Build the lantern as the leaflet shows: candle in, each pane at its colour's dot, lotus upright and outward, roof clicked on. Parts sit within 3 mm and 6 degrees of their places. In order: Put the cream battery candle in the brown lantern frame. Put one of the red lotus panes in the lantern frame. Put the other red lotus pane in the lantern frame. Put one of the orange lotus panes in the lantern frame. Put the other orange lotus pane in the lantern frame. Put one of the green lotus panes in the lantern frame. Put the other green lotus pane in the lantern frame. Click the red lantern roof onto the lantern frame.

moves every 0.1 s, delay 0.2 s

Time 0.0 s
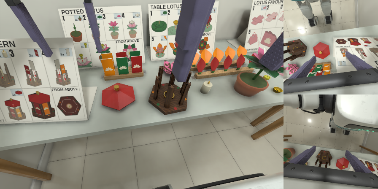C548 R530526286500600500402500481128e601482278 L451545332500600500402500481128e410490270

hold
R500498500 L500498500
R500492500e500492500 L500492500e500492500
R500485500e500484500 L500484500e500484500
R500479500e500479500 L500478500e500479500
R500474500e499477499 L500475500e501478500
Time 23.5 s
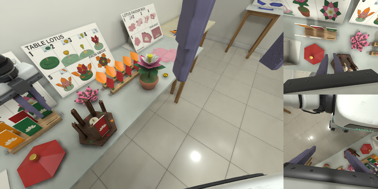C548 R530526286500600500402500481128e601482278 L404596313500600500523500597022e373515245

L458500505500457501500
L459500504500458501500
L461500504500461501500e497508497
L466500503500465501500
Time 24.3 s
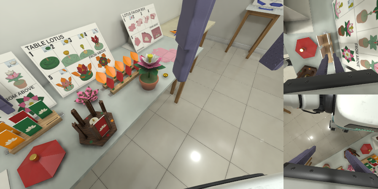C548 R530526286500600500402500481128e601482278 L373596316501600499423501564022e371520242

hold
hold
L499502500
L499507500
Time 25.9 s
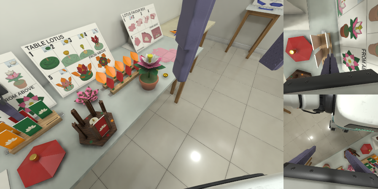C548 R530526286500600500402500481128e601482278 L372612316500600500422500562002e371525244

L500494500
L500487500
L500469500
L500452500e501482494
L500441500
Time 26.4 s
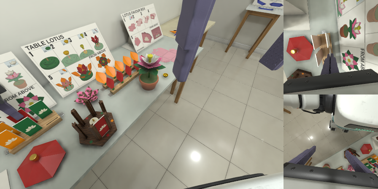C548 R530526286500600500402500481128e601482278 L372605316500600500422500562002e371523242

L501439500
L502450500499502500500
L504465500499506500500
L511482501500516500500
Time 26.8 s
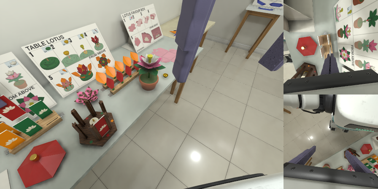C548 R530526286500600500402500481128e601482278 L372582316500600501422499562002e372515241

L519494503500526500500
L525500504500535500500
L529501503500540500500e504496506
L531500504500542500500e505495507
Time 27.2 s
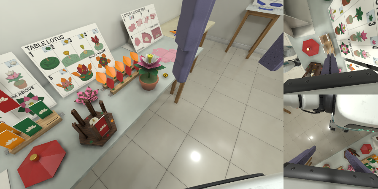C548 R530526286500600500402500481128e601482278 L378575317500600500444500583002e373514243

L531499504500543500500e505497509
L531500504500543500500e505498510
L531501504500543499500e505499510
L531501503500543499500e505500511
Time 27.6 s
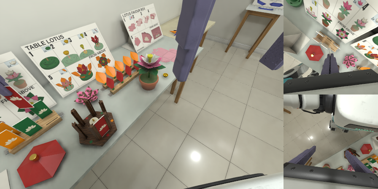C548 R530526286500600500402500481128e601482278 L392575319499600500506500600002e375512246

L531500504500543500500e506500512
L531500504500543500500e508498513
L531500504500543500500e508499513
L531500504500543500500e509499514
